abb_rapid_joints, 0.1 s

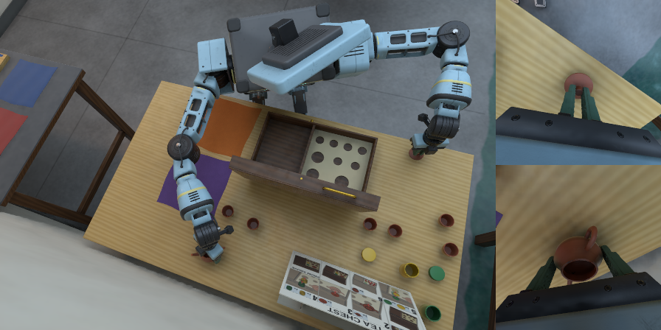R joints 120 29 -86 47 -107 84 -109, 720 -362 28, 16 -19 -97, 79 61 1, 83. L joints 5 101 19 108 96 -77 16, 432 493 29, 1 0 -100, 9 100 0, 13. Torso joints 316. Base. Camera 856 -90 1222, -36 -7 -93, 10 99 -11
T_ROB_R: MoveAbsJ [119.6,29.1,-86.0,47.1,-107.5,84.1,-108.9], vmax, fine, tool0;
T_ROB_R: g_MoveTo 83.0;
T_ROB_L: MoveAbsJ [4.6,101.3,18.7,107.9,96.2,-76.8,16.5], vmax, fine, tool0;
T_ROB_L: g_MoveTo 12.7;
Set_torso [316.1];
Set_base [0.0,0.0,0.0];

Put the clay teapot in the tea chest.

T_ROB_R: g_MoveTo 76.7;
T_ROB_L: g_MoveTo 10.2;
